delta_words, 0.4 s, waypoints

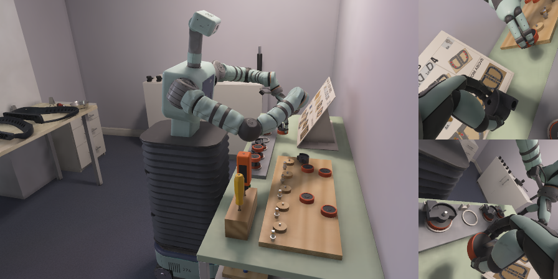R 319 545 1341, 0 100 0, -23 0 97, 43, tips 13 12 105, 20 67 105, 5 67 105. L 362 537 1515, 0 100 -1, -75 0 66, 33, tips 13 -16 104, 21 -62 105, 5 -61 105. Base. Camera 661, -2 40 92, 100 5 0

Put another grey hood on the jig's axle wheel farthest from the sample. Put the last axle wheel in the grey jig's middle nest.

R left 70 down 25 away 93 tipaway 0 close 15t501520496i499489499m500489498 L left 60 down 21 away 100 tipaway 0 close 15t502480495i498511498m500508498 B500500500
